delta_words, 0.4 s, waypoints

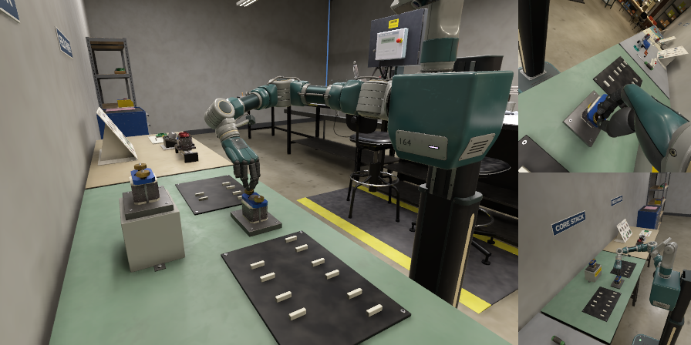R -40 290 791, 1 100 1, 63 0 -77, 6, tips 15 36 125, 23 57 126, 6 57 126, -10 40 66, -21 39 60. Base. Camera 390, -1 31 95, 100 3 0

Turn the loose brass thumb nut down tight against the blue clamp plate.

R near 2 ccw 55 open 1t500501500i500500500r500500499l500500500 B500500500
